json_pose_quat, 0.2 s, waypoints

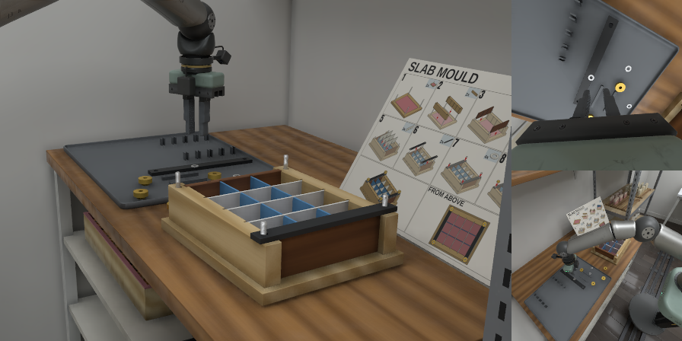R 648 326 100, -1 0 -100, 49 -87 0, 24. Base. Camera 128 -878 400, 46 84 -29, 88 -48 2
{"arm": {"position": [0.648, 0.326, 0.100], "rotation": [0.001, 0.967, 0.254, -0.003], "gripper": 0.024}, "base": [0.000, 0.000, 0.000]}

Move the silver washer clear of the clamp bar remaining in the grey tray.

{"arm": {"position": [0.649, 0.339, 0.072], "rotation": [-0.001, 0.966, 0.260, 0.003]}}
